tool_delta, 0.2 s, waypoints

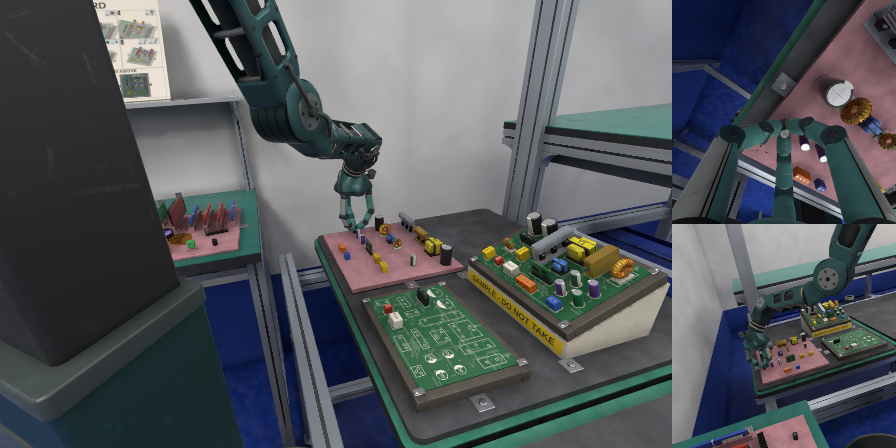R 29 349 793, 0 100 0, 37 0 -93, 8, tips 0 -12 152, 11 6 152, -11 6 152. Base. Camera 334, -3 40 92, 100 6 0

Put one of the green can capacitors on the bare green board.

R500500500500500500492t500507497i490494494m509494495 B500500500
